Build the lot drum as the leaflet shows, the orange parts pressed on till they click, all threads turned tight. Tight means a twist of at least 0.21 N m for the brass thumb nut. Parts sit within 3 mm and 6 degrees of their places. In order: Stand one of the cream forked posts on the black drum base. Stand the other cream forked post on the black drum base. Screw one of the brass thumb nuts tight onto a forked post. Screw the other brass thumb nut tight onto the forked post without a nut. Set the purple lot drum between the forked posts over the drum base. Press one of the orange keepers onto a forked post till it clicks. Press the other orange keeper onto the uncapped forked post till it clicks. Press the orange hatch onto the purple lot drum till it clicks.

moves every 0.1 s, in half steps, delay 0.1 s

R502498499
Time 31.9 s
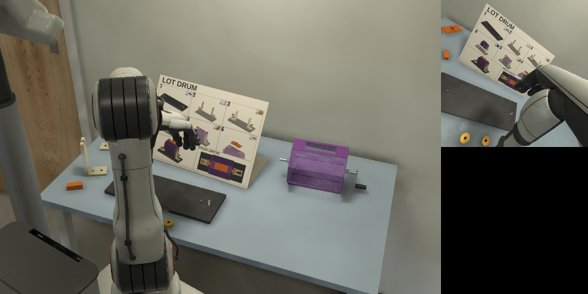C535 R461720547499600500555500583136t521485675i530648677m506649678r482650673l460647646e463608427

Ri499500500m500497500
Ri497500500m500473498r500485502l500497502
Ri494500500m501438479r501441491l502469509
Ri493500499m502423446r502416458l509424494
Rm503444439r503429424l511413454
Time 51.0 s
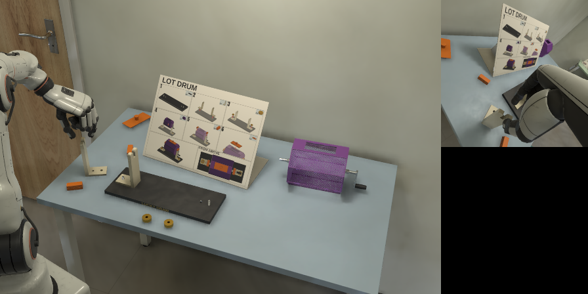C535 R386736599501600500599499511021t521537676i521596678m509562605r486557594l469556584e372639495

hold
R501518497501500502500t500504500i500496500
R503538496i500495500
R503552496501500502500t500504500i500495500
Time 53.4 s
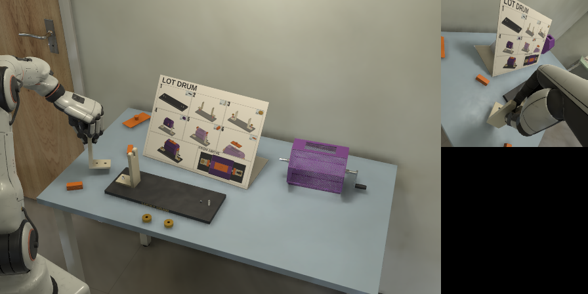C535 R396741601499600500600501508000t521550676i523578679m509561595r486558584l470558576e375640497

R634492522500516500500
R633494520502518499500t502512497m500501497r500501497l500500498
R636492510503518496500m500502498r500502498l500500499
R636494496501520497500
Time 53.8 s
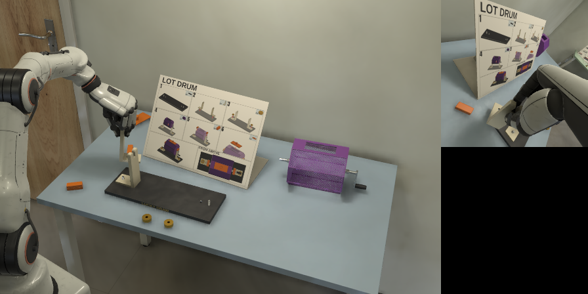C535 R423738606498600500600502496000t521550676i523578679m509562591r486559581l469559573e384644504

R631492469501520497500
R621494443501520497500
R605492415503520496500
R590492396501518497500
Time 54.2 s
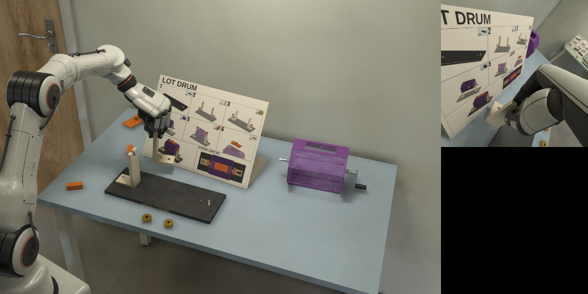C535 R451737601498600500598502482000t521550676i523578679m509564590r486560580l469559572e394647506

R578490386501518497500
R574492384501516497500
R570496388499514498500
R560498400497512499500
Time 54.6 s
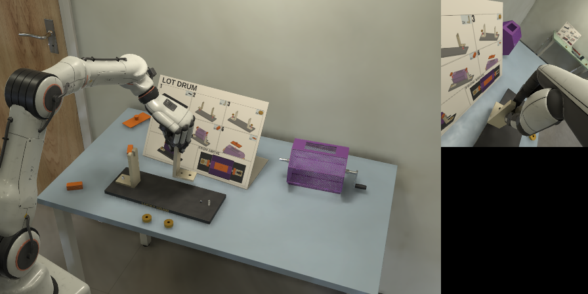C535 R470736579499600502595502469000t521550676i523578679m509564590r486560579l469559572e399639493

R547500421497508499500
R532504445499506498500
R521510462
R514516475
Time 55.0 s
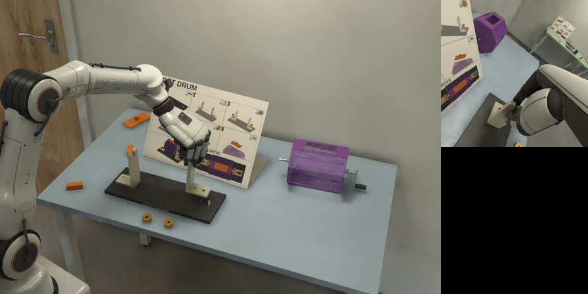C535 R481737562499600502593502463000t521550676i523578679m509564590r486560579l469559572e400636485

R505508488
R499502494
hold
R499496498
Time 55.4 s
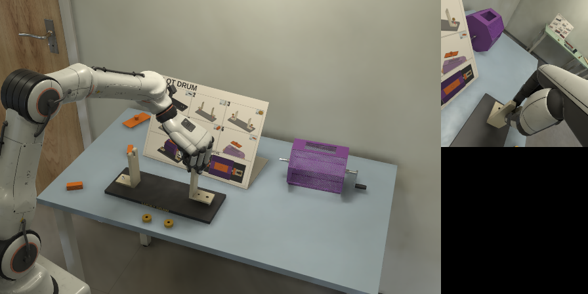C535 R483740559499600501593501463000t521550676i523578679m509564590r486560579l469559572e401636485

R500496500499502498500
R497498499498506492500
R496500500499508485500
R496500500498506488500
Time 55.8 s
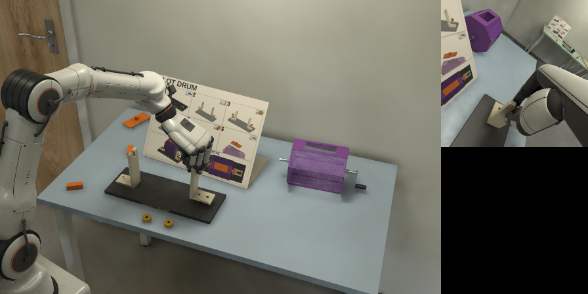C535 R483740559502600500592499461000t521550676i523578679m509564590r486560579l469559572e401636485

hold
hold
hold
hold
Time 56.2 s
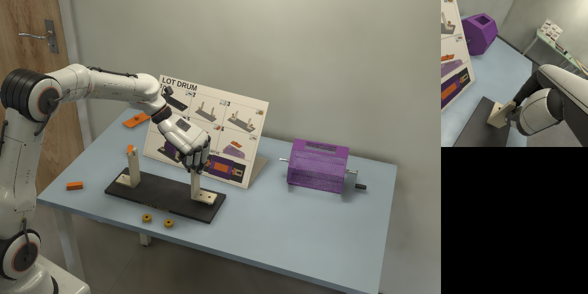C535 R483740559507600499591493459000t521550676i523578679m509564590r486560579l469559572e400636487

R498498496
R498500496
Rt503512496m500500499r499501500
hold
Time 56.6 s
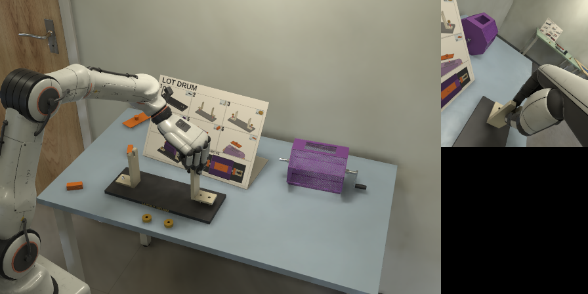C535 R482740559507600499591493459000t521550676i523578679m509564590r486560579l469559572e400636486

hold
R499498498502502499500
R499500498502504499500
R499506498
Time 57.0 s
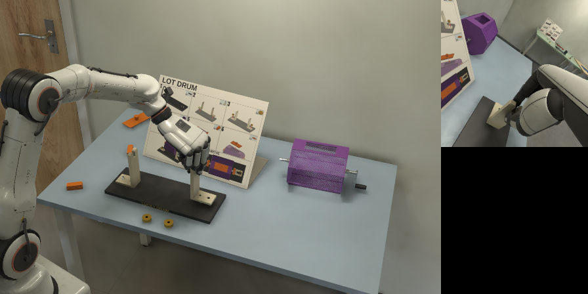C535 R482741559507600500591493458000t522550676i523578679m509564589r485561580l469559572e400636487

R499512498
R499514498
R501514497
R501514497
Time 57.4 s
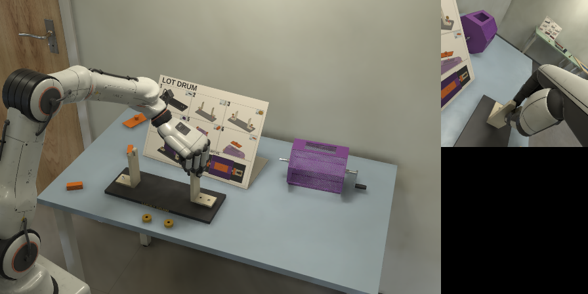C535 R482743559507600500590493457000t522550676i523578679m509564589r485561580l469559572e401637488

R499512498
R499506498
hold
hold
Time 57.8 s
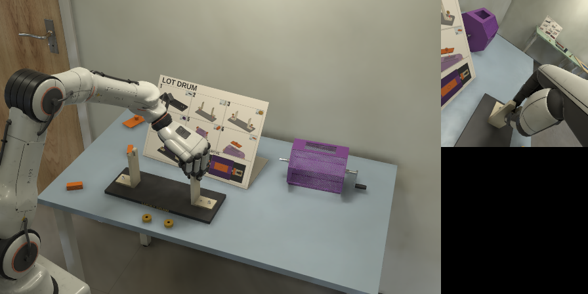C535 R482746559507600500590493457000t522550676i523577678m509564589r485561580l469559572e401638489

R499498498t501506498i501494498
R499496498t500501500i500501500
Rt500499500
Rt500499500i500502500
Rt500498500
Rt500497500i499503500
Rt500492500i498512499m500499506r500497504l501498503
Rt500491500i498513499r501496505l500498504
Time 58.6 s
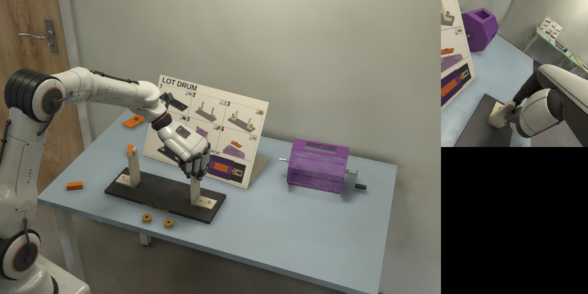C535 R482746559507600500590493457005t521546676i523581678m509564589r485561580l469559572e401638489

Rt500494500i499511500m500498511r500498509l501497508
R499490498t500501500i500502500m500500506r500499506l501499505
R497468495t500497500i500505500m499502505
R488462481502500499500t500491500i500509500m500500503r500500503l501500502
